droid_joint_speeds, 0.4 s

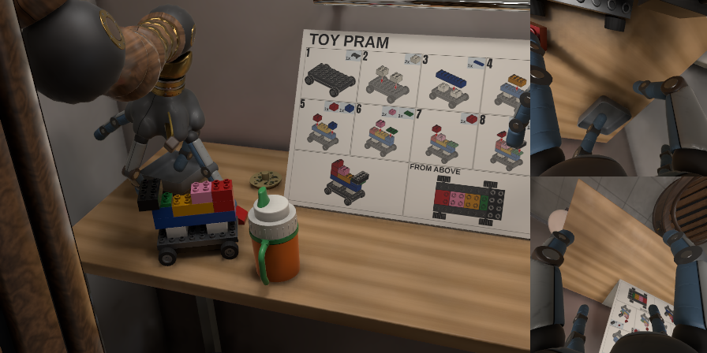R joints 70 38 -90 97 38 -95 -66, 603 -336 221, 0 0 -100, 0 100 0, 195, tips 0 -110 179, 109 0 179, 0 109 179, -109 0 179. L joints -72 25 109 87 -37 -72 -27, 505 371 54, -2 26 -97, -100 -7 1, 77, tips 0 48 179, 147 0 156, 0 -48 178, -146 0 157. Torso joints 628. Base. Camera -314 -594 716, 66 58 -48, 62 -78 -10

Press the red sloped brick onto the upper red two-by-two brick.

[0.00, 0.00, 0.00, 0.00, 0.00, 0.00, 0.00, 0.00, 0.000, 0.000, 0.000, 0.000, 0.000, 0.000, 0.000, 0.000, 0.000, 0.000, 0.000, 0.000, -0.01, 0.04, -0.05, -0.04, -0.07, 0.02, 0.09, 0.61, 0.000, 0.000, 0.000, 0.000, 0.000, 0.000, 0.000, 0.000, 0.000, 0.000, 0.000, 0.000, 0.000, 0.000, 0.000, 0.000]
